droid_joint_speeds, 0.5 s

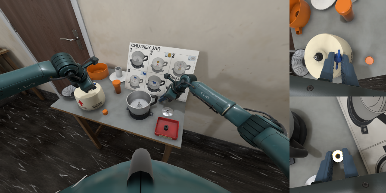R joints 52 27 -54 69 -109 63 -35, 602 -118 30, 27 48 -84, 88 -48 1, 19. L joints 78 53 -80 105 -124 73 -1, 564 246 170, 55 1 -84, -69 -56 -46, 15. Torso joints 398. Base. Head -1 44. Camera 111 -2 530, 72 -2 -70, -3 -100 0

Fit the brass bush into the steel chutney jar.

[0.25, 0.09, 0.04, 0.31, 0.03, 0.31, 0.35, 1.00, 0.00, 0.00, 0.00, 0.00, 0.00, 0.00, 0.00, 1.00, 0.000, 0.000, 0.000, 0.000, 0.00, 0.00]
